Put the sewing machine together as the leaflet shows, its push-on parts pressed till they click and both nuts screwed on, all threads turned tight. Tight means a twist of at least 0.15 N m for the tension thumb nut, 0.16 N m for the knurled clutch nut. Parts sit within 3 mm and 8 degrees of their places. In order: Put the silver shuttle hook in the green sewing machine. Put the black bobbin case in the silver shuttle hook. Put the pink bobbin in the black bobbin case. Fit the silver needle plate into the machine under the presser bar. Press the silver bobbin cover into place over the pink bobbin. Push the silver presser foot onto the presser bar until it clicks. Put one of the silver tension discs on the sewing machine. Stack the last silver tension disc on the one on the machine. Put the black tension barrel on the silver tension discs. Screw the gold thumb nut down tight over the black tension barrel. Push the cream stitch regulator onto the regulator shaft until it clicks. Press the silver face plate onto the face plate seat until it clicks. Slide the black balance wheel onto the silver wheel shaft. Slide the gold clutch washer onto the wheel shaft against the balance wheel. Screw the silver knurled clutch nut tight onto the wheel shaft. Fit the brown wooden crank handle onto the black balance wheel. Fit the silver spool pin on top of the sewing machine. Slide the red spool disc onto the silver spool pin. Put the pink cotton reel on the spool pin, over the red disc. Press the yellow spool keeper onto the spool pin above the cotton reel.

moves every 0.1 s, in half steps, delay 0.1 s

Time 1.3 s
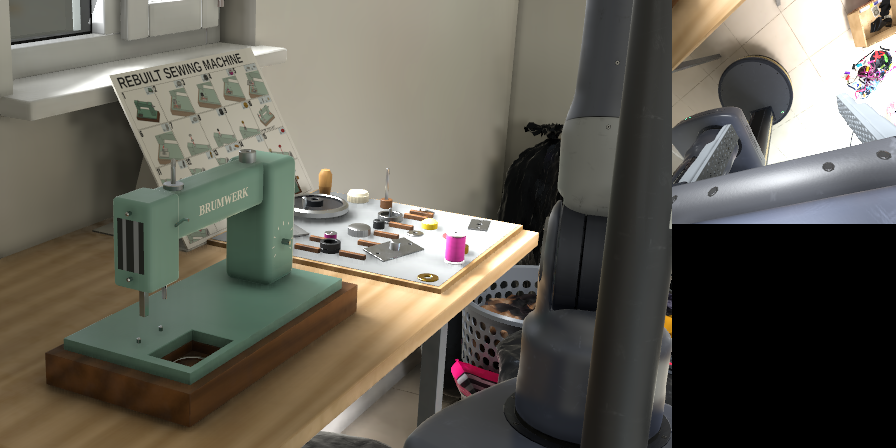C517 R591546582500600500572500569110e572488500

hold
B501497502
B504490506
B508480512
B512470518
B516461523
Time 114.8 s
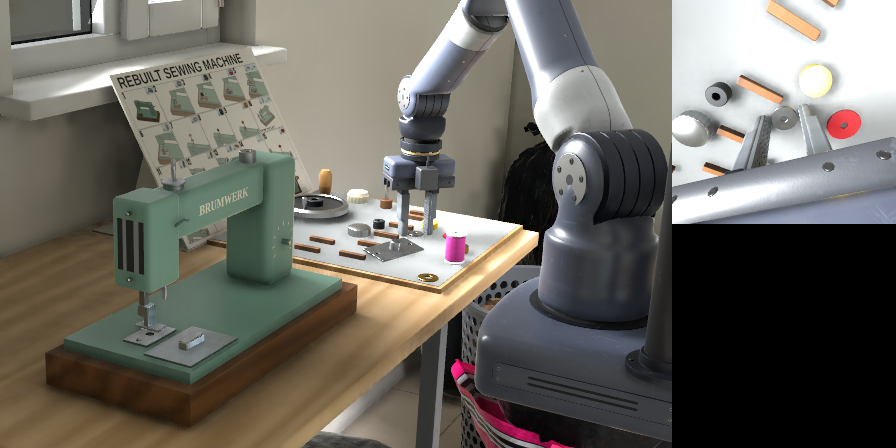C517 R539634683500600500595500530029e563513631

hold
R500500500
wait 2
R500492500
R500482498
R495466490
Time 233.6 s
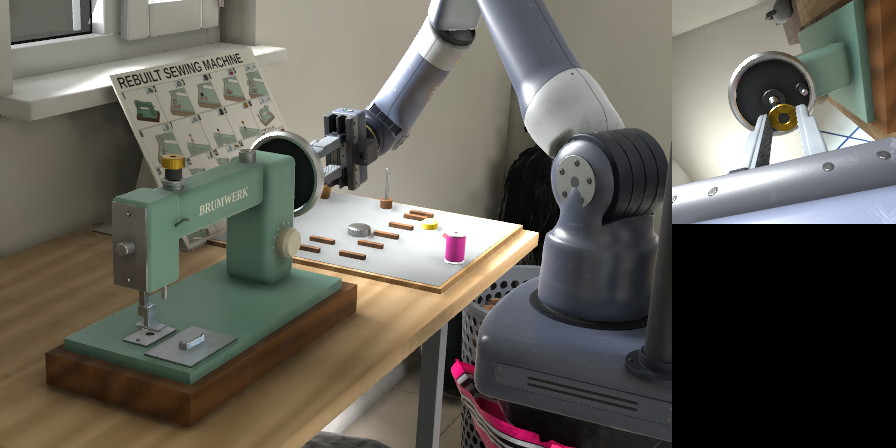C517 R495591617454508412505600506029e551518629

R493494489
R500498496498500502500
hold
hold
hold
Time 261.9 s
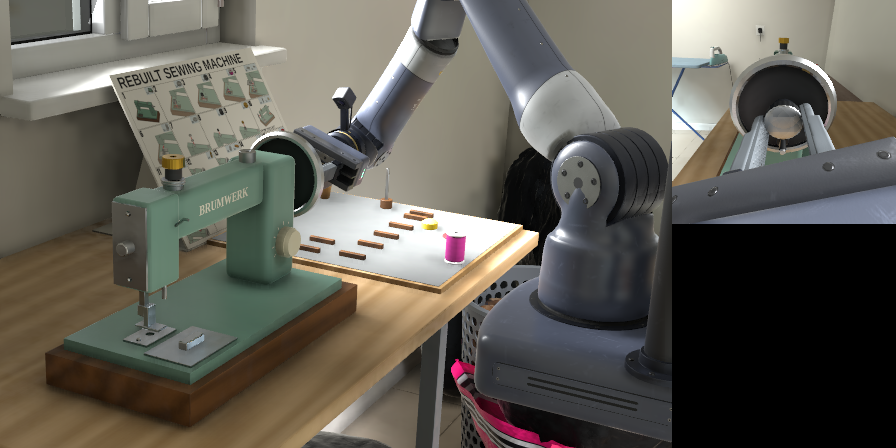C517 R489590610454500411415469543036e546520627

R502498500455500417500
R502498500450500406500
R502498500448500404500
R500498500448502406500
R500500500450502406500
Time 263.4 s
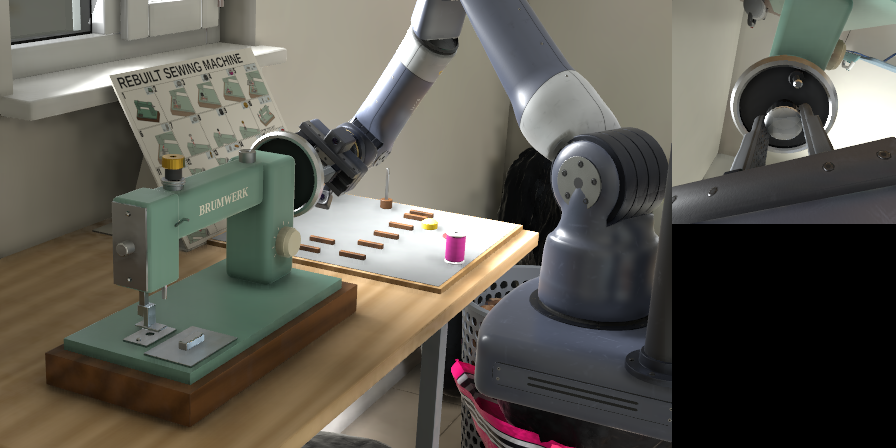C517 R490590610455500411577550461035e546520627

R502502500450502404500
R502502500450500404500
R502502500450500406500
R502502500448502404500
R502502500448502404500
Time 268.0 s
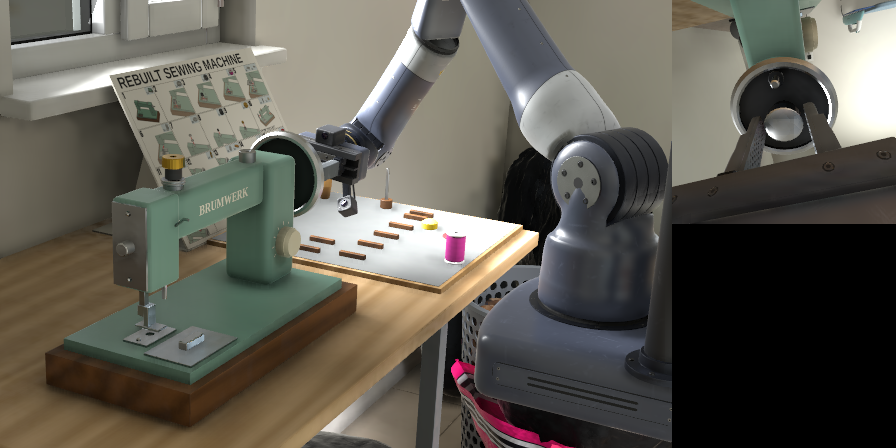C517 R490590609454500411588511454044e546520627

R502500498547500591500
R502500500547500589500
R502498500545500583500
R502498500528500552500
R502498498510500519500
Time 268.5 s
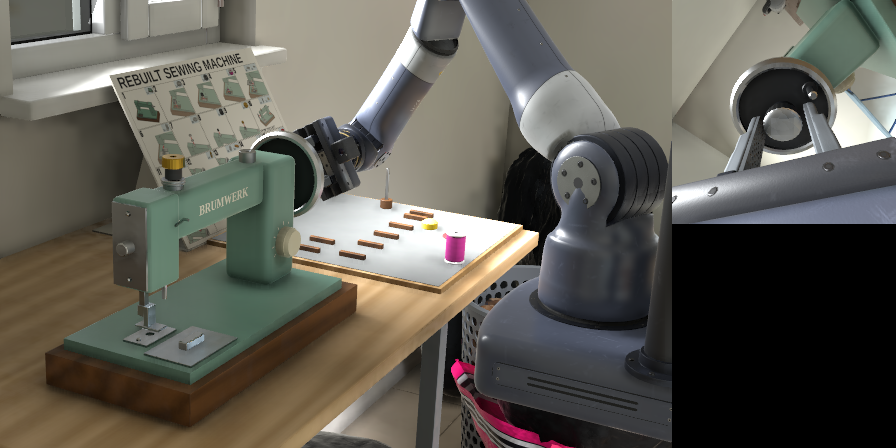C517 R489590610454500411537591481044e546520627

hold
R502500500500500500460
R502500500500500498460
R502500500500500500460
hold
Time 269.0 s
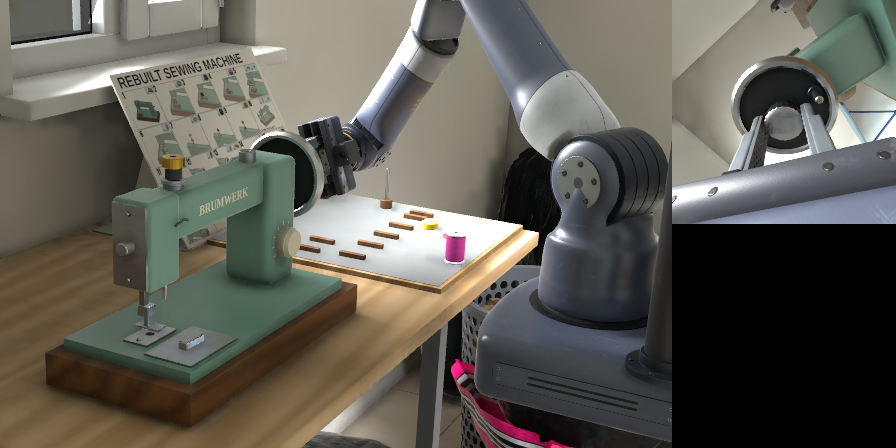C517 R489590610454499411529594484038e546520627

R502502500497500492500
R502502500481500461500
R502502500462500427500
R502502498455500411500
R502502498453500409500
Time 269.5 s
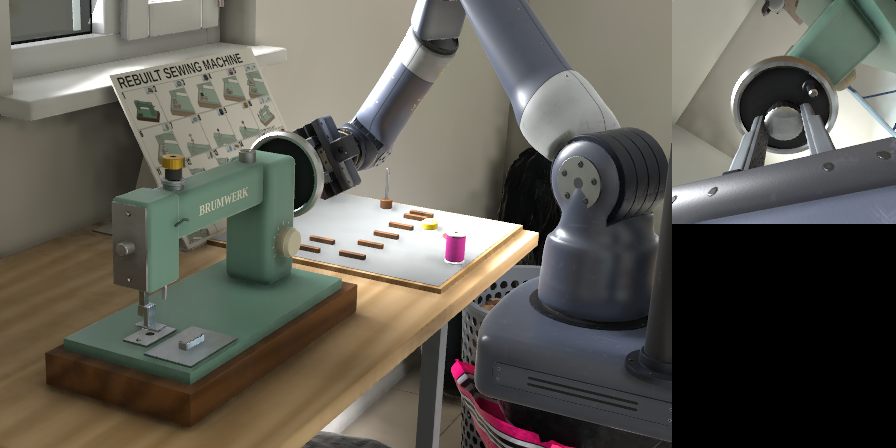C517 R489590610454499411553580472037e546520627

R502502500453500409500
R502502500451500408500
R502500500451500408500
R502500500453500413500
R502500500465502433500
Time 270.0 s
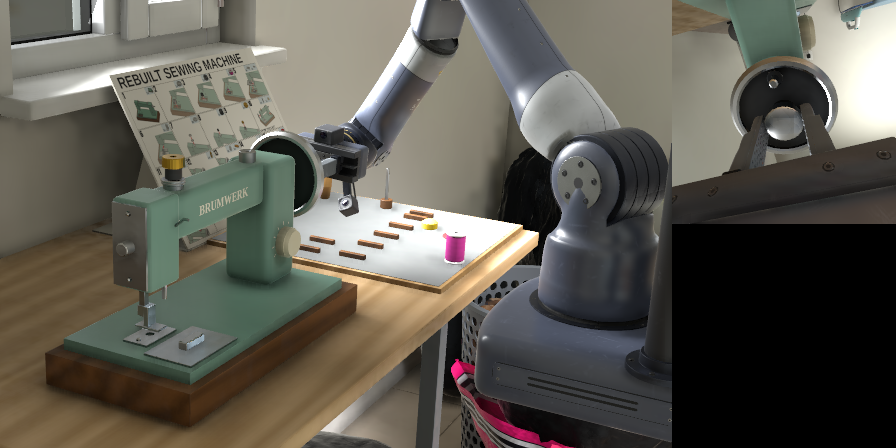C517 R489590610455500411589497455037e546520627

R502500500478502456500
R502498500505500508500
hold
hold
hold
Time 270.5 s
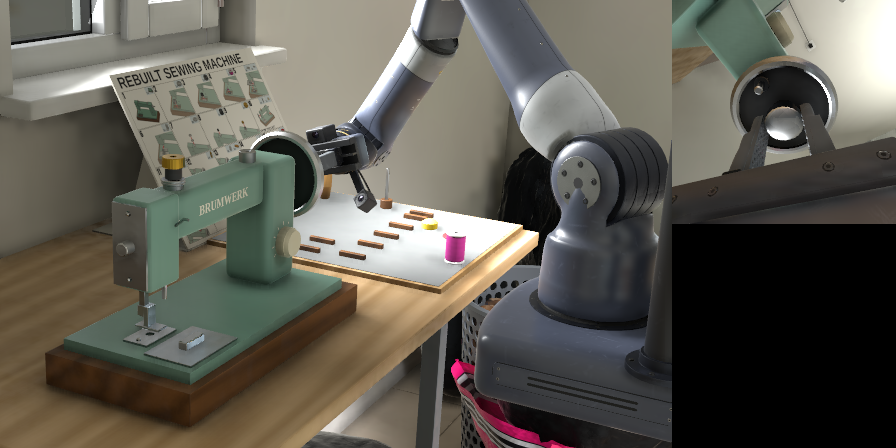C517 R489590609455500411585471457037e546520627

hold
R502498500495500492500
R502498500491500483500
R502498500486500477500
R502498500486500477500
R502498500493500485500
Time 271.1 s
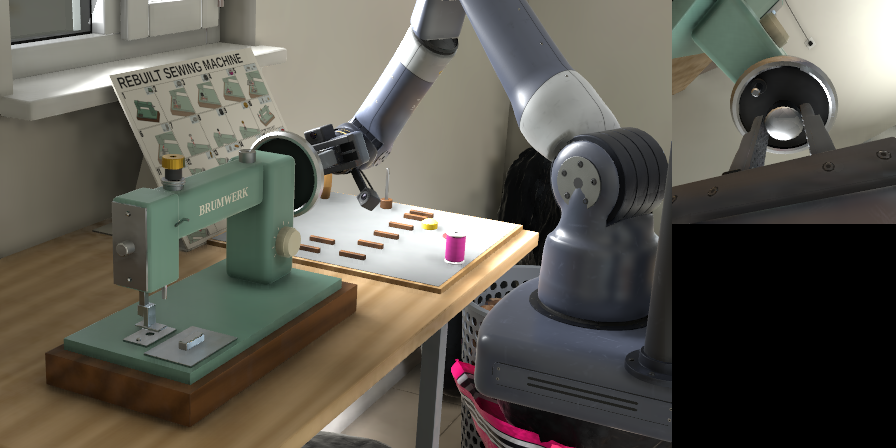C517 R489590609455499411582460459037e546520627

hold
R502500500498500498500
hold
R502498500498500498510
R502500500500500498507
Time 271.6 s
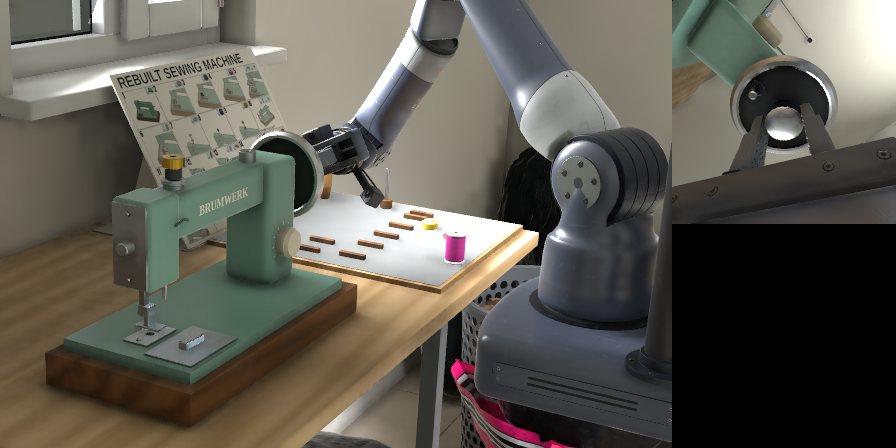C517 R489590609455499411579454460037e546520627

hold
hold
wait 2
R504498506
R509498515
R517500533504498502500
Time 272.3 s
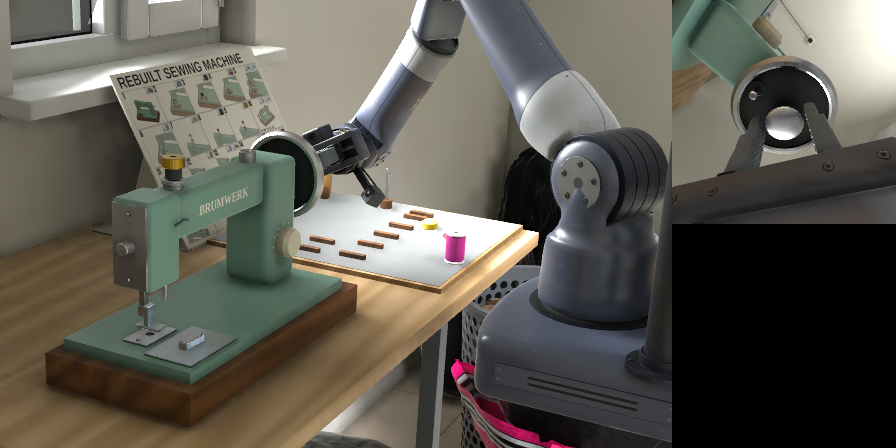C517 R490590610455500411579453460044e546520627

R522502548510494501500
R525508566522490502500
R527512582534486503500
R526512594544480504500
R522512601551476506497
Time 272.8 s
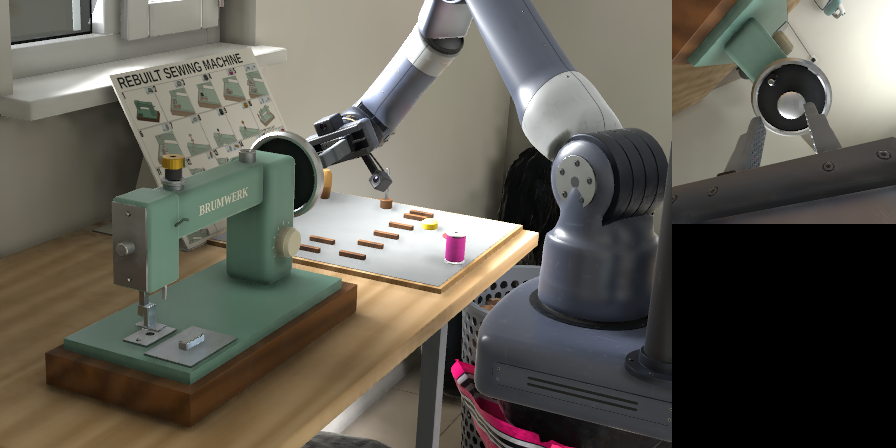C517 R495592625461513409583461459044e550521632

R520512605555474506500
R518512605557474506500
R516512603557474506500
R514512601557472506500
R512512599557472506500
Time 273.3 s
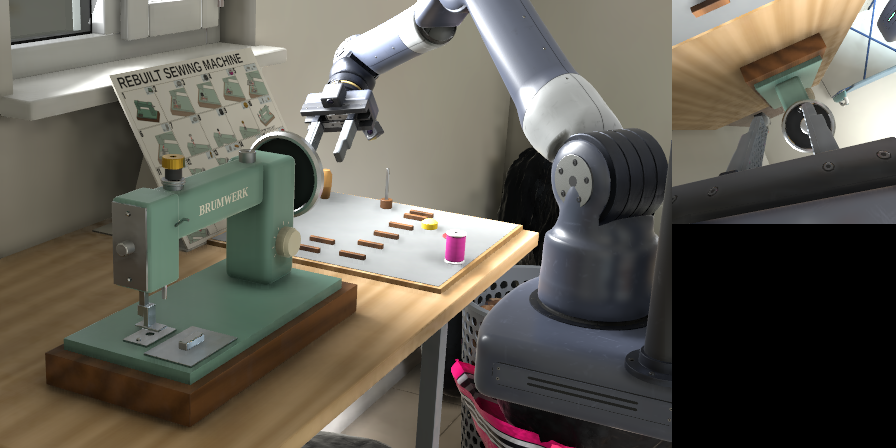C517 R500595654480556420593485466041e552525637

R510510600559472505500
R510512604559472505497
R508514606559472505500
R506518606559472505500
R504518606558472503500
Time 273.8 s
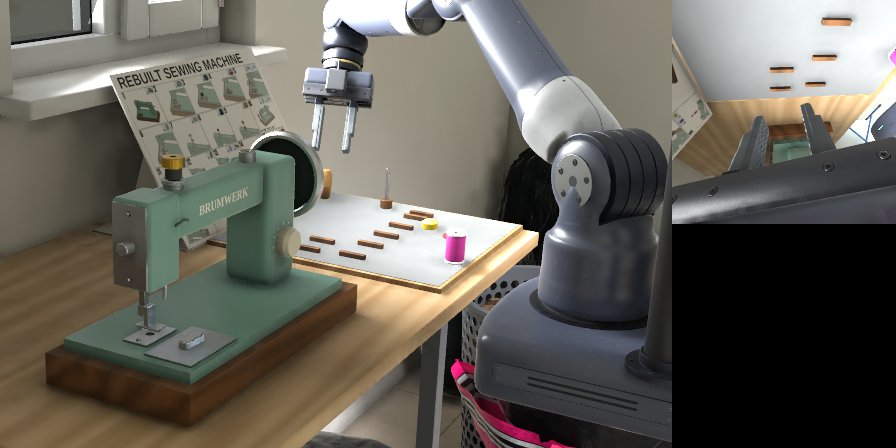C517 R503598679492587451599502486038e551528638

R501524610558472503500
R499528612558472503500
R499534608556474504500
R496538603552476504500
R495540589544480502500
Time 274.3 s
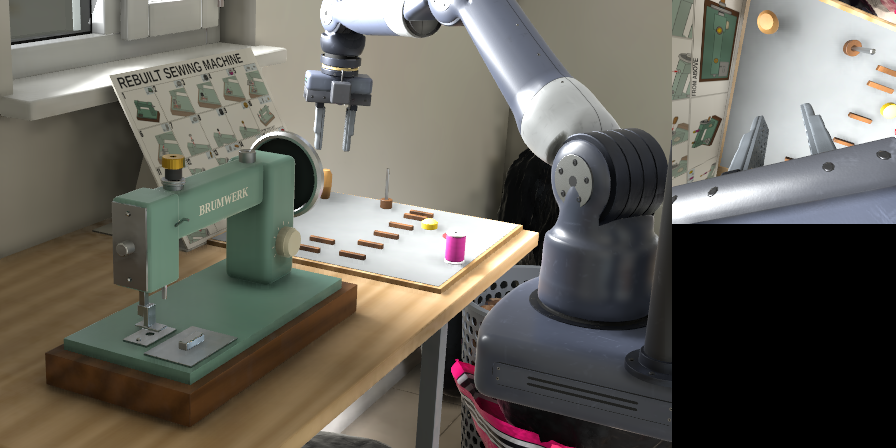C517 R503606712494600504598505517038e550530639

R494540573536484501500
R494532547524488502500
R496520524514494503500
R499508508508498501500
hold
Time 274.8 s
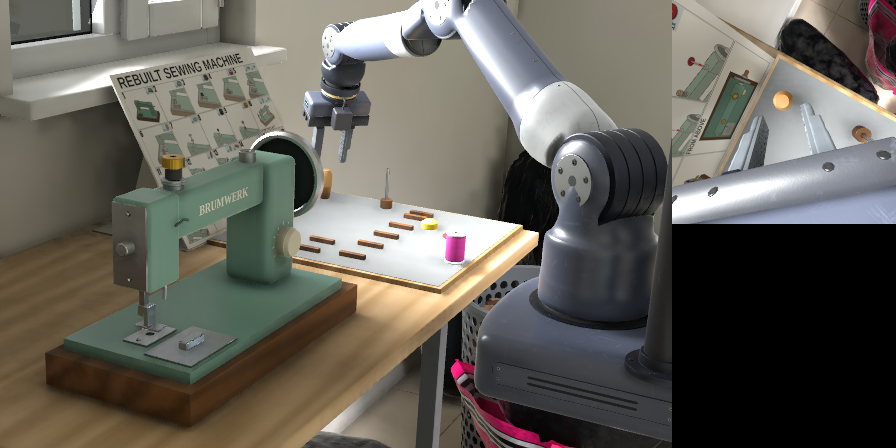C517 R501615730490595531595501530038e549535642

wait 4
R500498498
hold
hold
hold
R502508500
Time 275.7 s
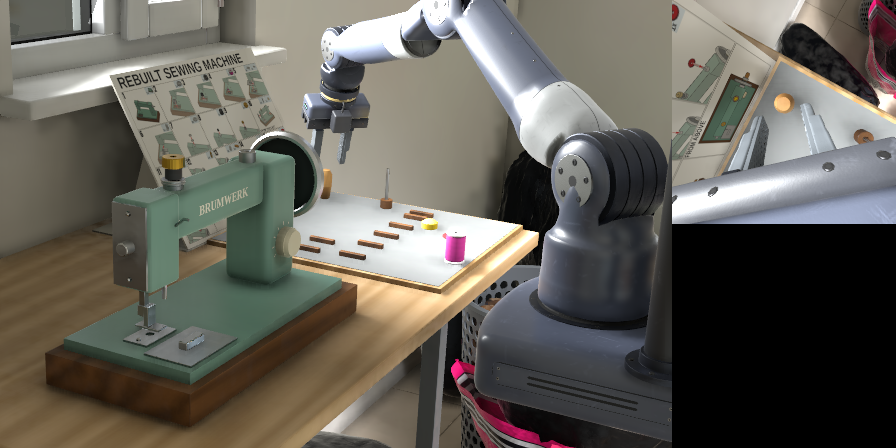C517 R501616730490594532595500530038e549535642

R500520504
R499532508
R499536512
R499536512
R499528510
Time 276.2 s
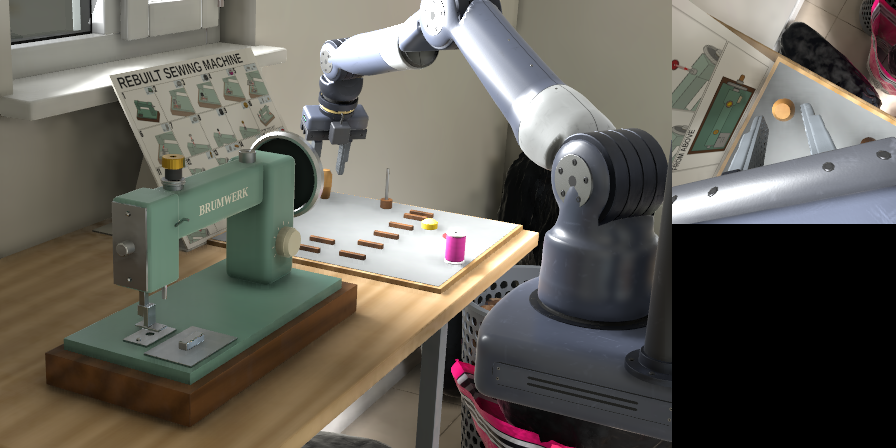C517 R501621731490594532595500530038e548540645

R498518506
R500512502
hold
hold
R500496498500500500462
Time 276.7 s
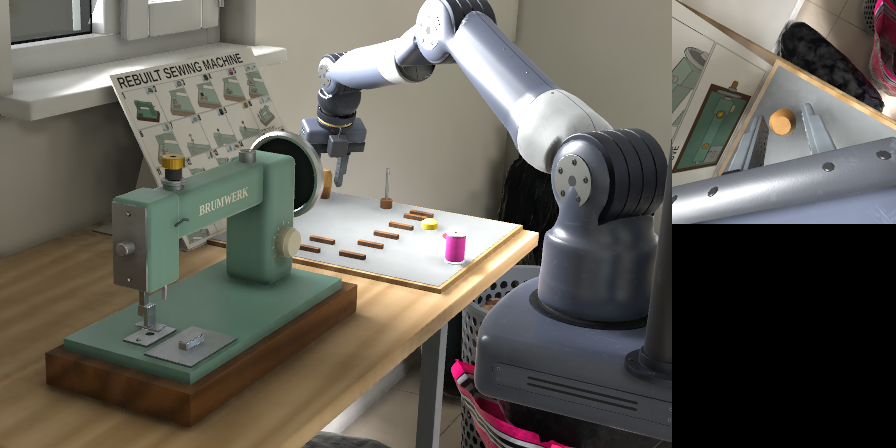C517 R500628733490594532595500530038e547544646

R500498498
hold
hold
hold
hold
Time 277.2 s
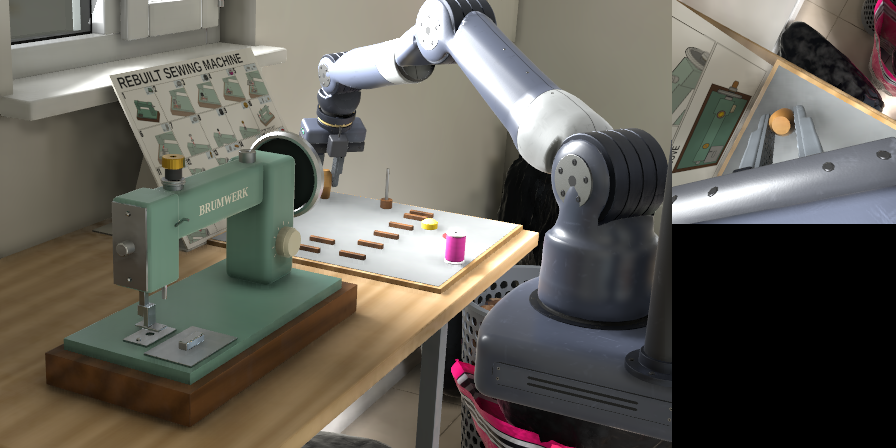C517 R500627733490594532595500530023e547544646

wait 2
R502492498
R502484494498500500500
R502476480494500500500
R501470460486502503500
R501470434474504504500
R501470412464506505500
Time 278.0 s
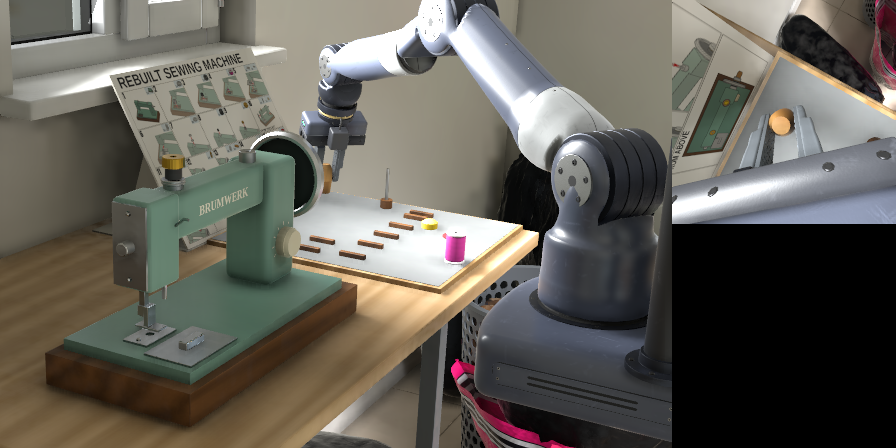C517 R500623729489596527595503530023e548540645

R502472396456506507500
R501470386449508510500
R501470382443508511500
R500470378441510513500
R500470378439512513500
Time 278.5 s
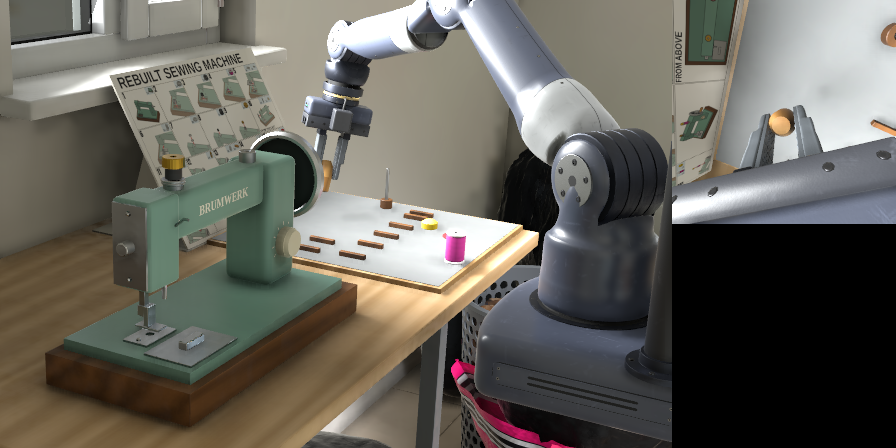C517 R500616705483598493596518520023e551531641

R500470380439514513500
R501472382439516513500
R501472382441516513500
R501474382443518511500
R499478382445518510500
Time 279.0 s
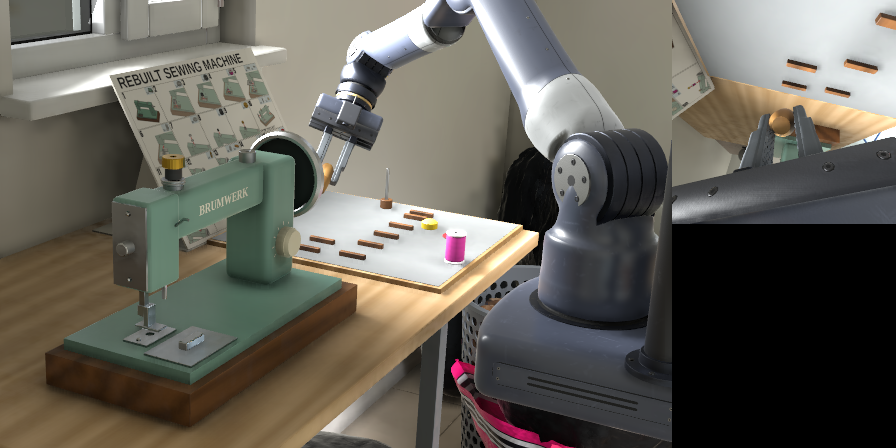C517 R500608669467575442594534491023e555525638

R497480384446518508500
R495482386452516506500
R491484388460514505500
R485484393468510505500
R484484405480506502500
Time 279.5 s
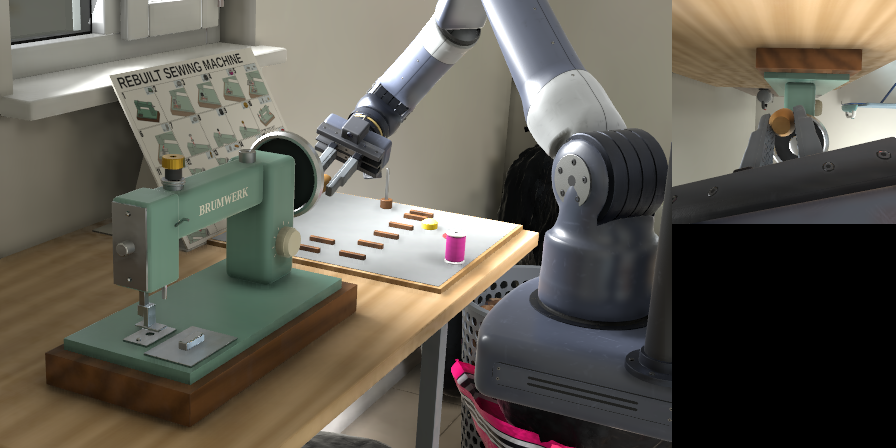C517 R499603638453541422588529462023e556519634

R486488421490502501500
R490492445
R493494466
R497496486
hold
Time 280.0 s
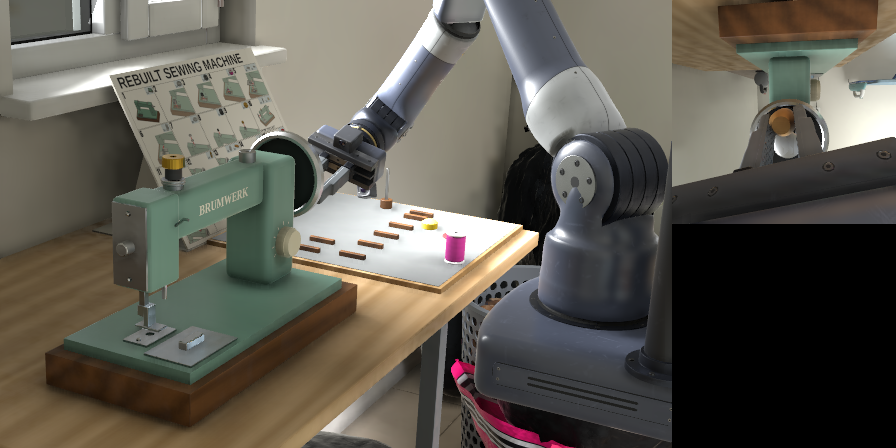C517 R495600620450532420586526457023e553514626

R502500500
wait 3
R500498498
R498498496500502500500
R495498492
R495498492
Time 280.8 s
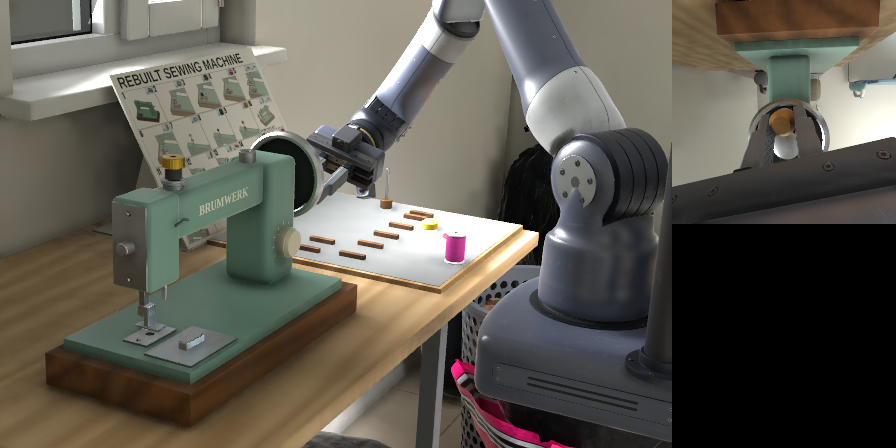C517 R494600619450532420586526456023e553514626

R495498492500502500500
R495498490
R497500488
R497500490
R497498490
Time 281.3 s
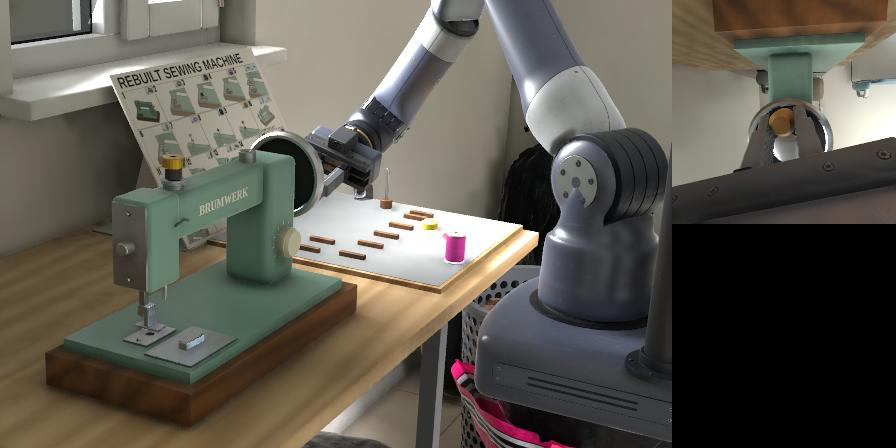C517 R493600617449532420586526455023e553513625

R497498490
R497498490
R495498490
R495498490
R497498490
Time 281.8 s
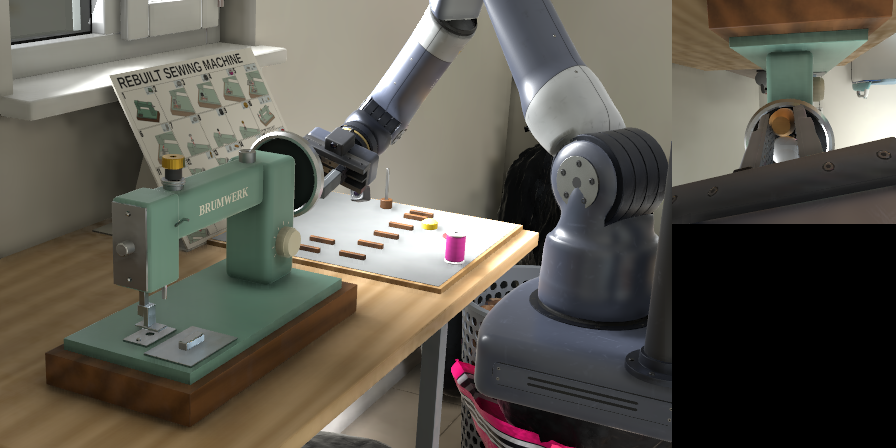C517 R492600615449532420586526455023e552513623

R499498492
R500498494
R500498494
hold
hold
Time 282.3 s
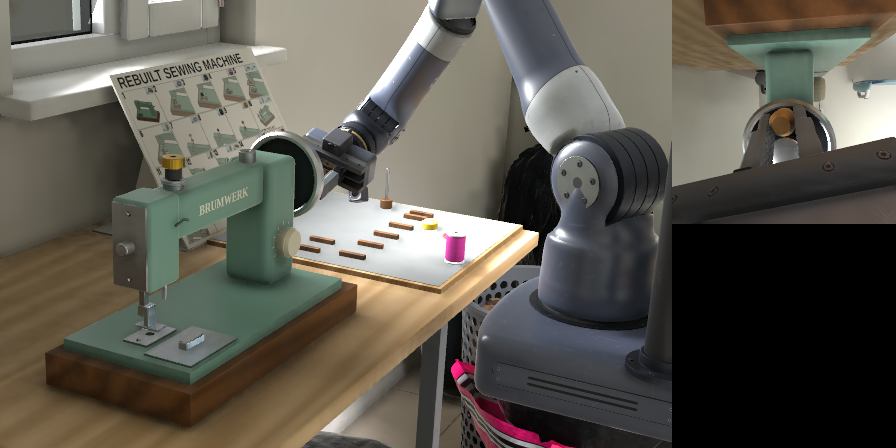C517 R491600613449533421586526455023e551512622

hold
R497498492
R495498490
R495498486
R493498483
R492498481
hold
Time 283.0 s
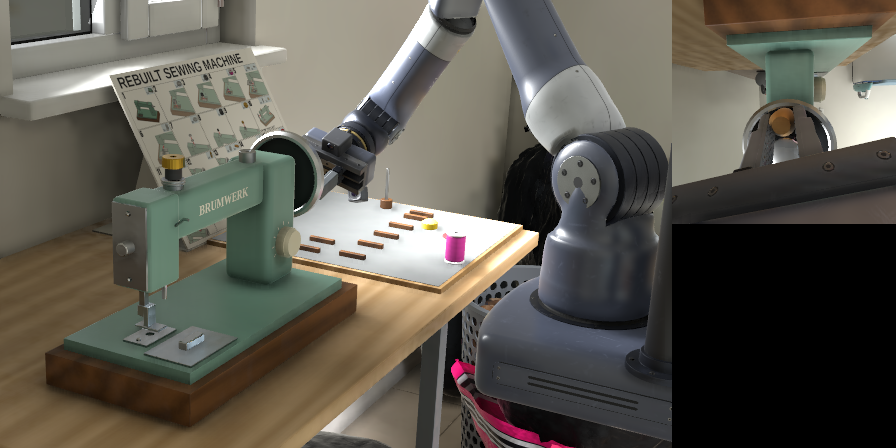C517 R491600613449533421586526455023e551512622

hold
R493498483
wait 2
R497498490
R502498498498498500511
R502498500
hold
R502500500
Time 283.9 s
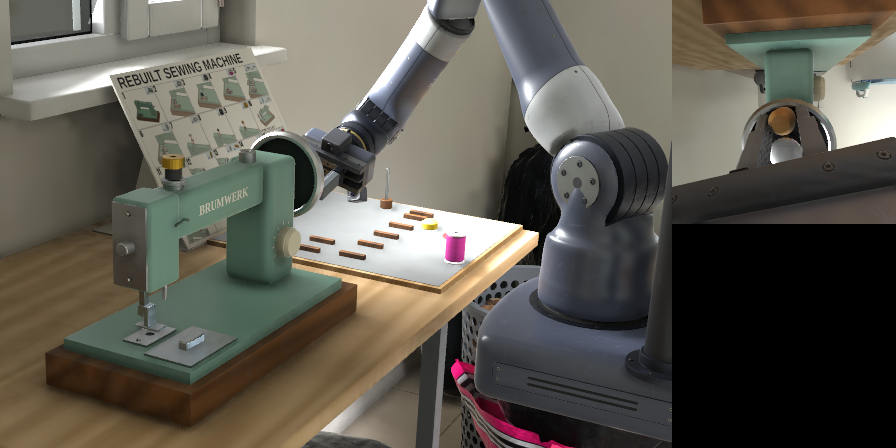C517 R491600613450532420586525456033e551512622

hold
hold
hold
hold
hold
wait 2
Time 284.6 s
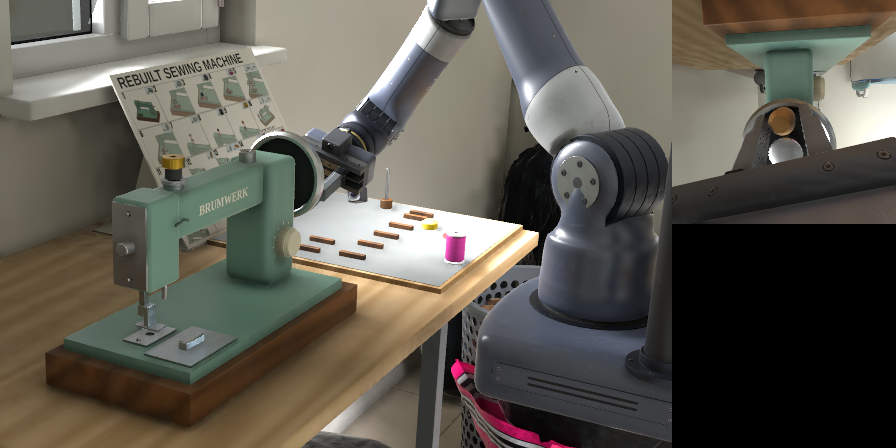C517 R491600613449532420586525456034e551512623

R502500500
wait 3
R505496508
R511492515
R518488525
R525484536
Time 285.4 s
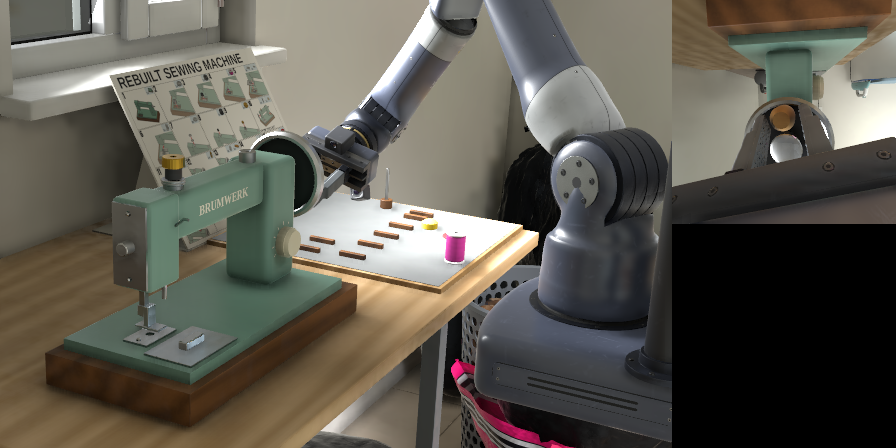C517 R492599615449532420586525456034e552512623

R530484554504500498500
R535486565510500495497
R539490581517498491500
R540494595525498486500
R538500603531498482500
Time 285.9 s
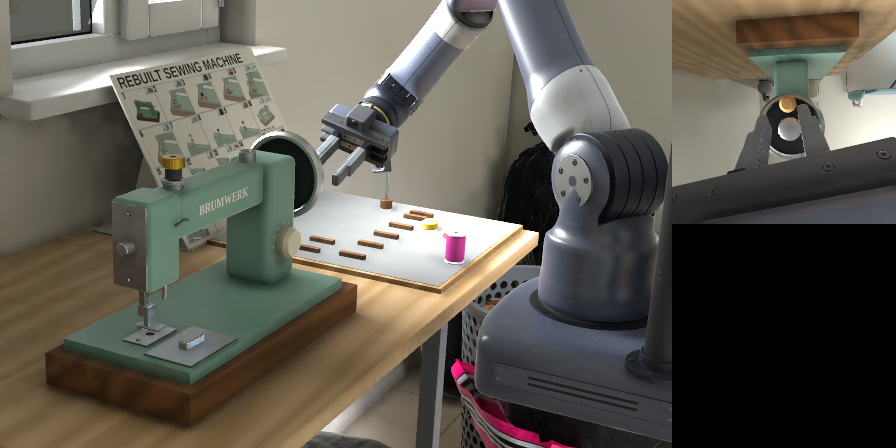C517 R501596634452542423588525459031e559512627

R539502609534498479496
R537502613538498477500
R537502613540496477500
R537502613540496477500
R537502615542498475497
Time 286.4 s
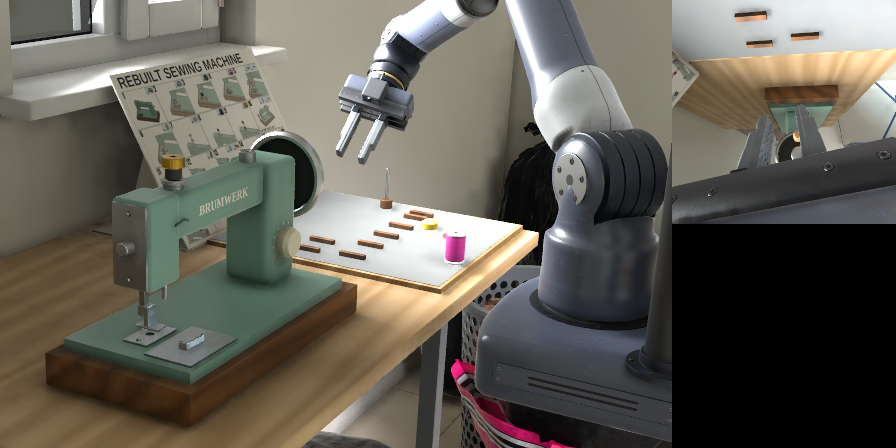C517 R511597664465574442593519469027e563513631

R535502614542498475500
R535502616542496477500
R535506616540496477500
R537512615538498477500
R535522612536498479500
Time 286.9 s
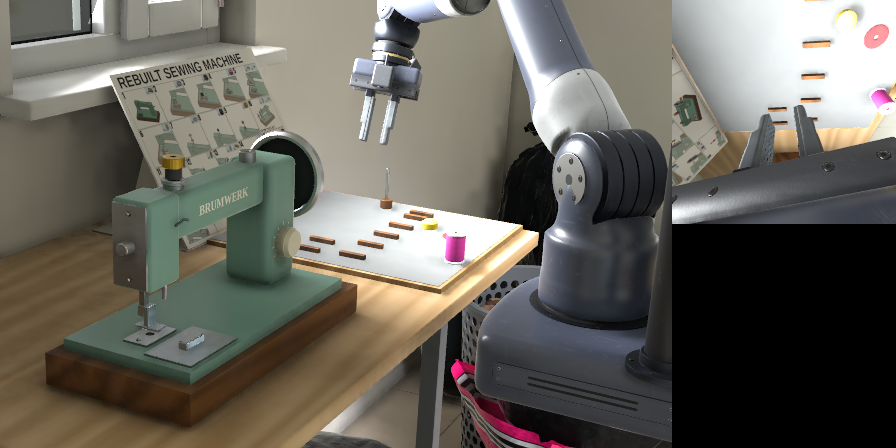C517 R520597692483594470597510476024e563518636

R532534604535496481500
R527544588527496484500
R519544567519498488500
R511538543514500495500
R506526522508500497500
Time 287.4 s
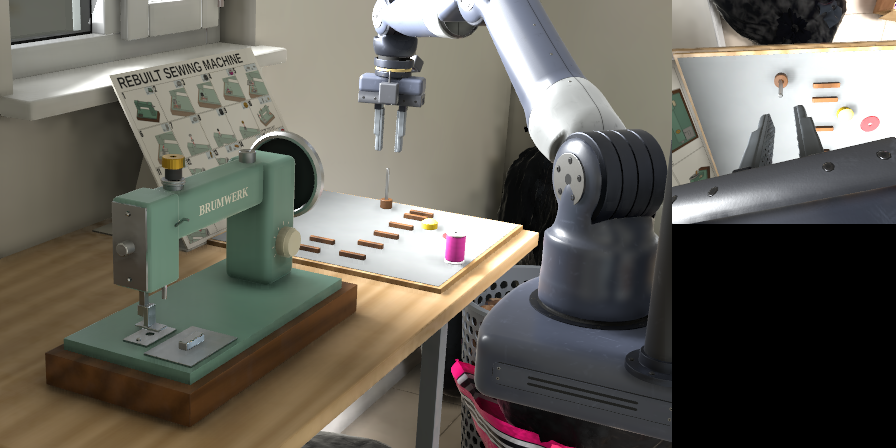C517 R528608720499600497598500479024e561530645

R503512508
hold
hold
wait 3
R502498496
hold
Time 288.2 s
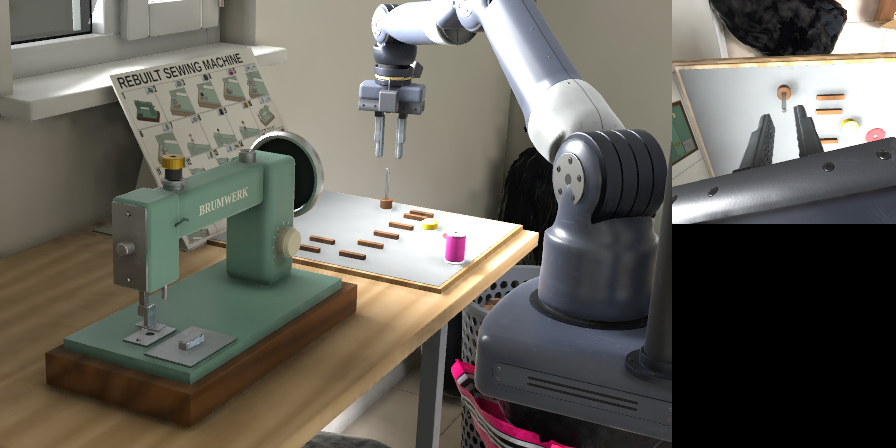C517 R528610722500600499598500479024e560532646

hold
R500498498
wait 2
R502508498
R502518498
R500530498
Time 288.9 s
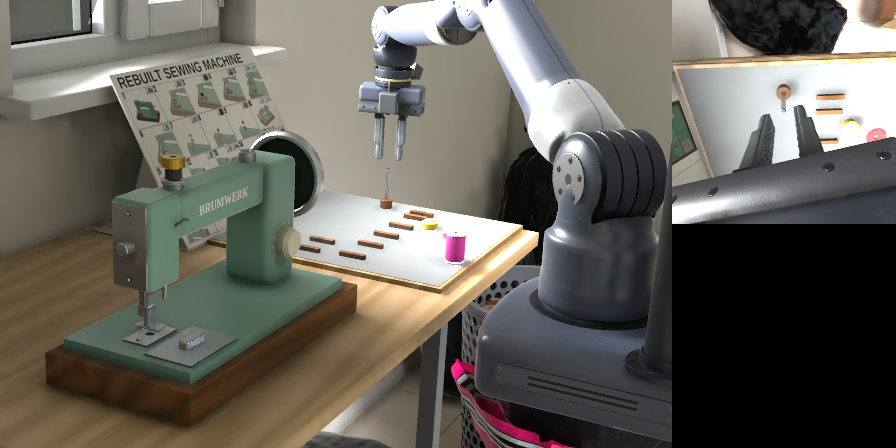C517 R528611721500600499598500479024e560532646

R500536498
R500534498500500502500
R502528498
R502518498
R502510498
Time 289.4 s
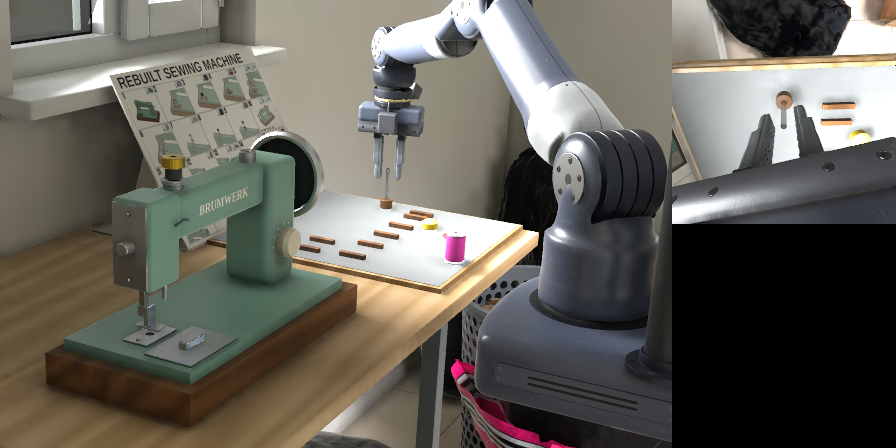C517 R528621721499600499598500479024e560535648

hold
hold
R500498500500500500476
hold
hold
